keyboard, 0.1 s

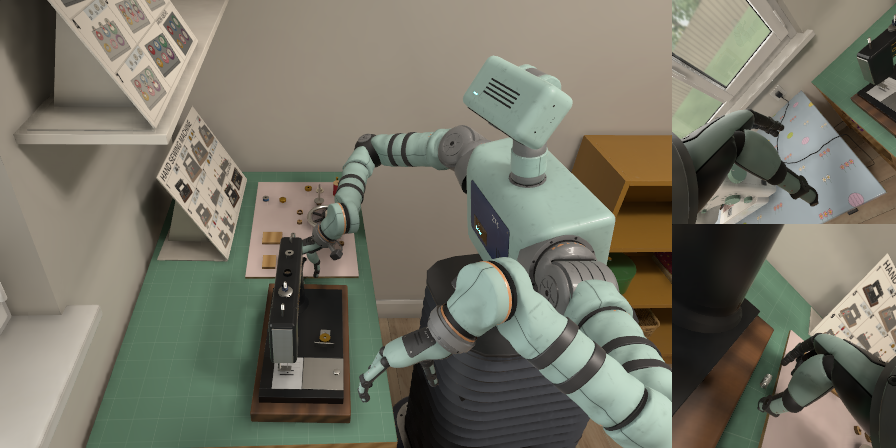R -58 924 1046, 0 100 -1, -99 0 17, 35, tips 13 5 104, 13 69 105, 5 37 62. L 107 623 474, 0 100 0, 98 0 18, 81, tips 13 10 103, 18 -89 104, 3 -90 105. Base. Camera 966, 2 59 81, 100 -3 0

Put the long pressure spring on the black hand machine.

R> f4 x14 thumb 0 3 0 index 0 3 0
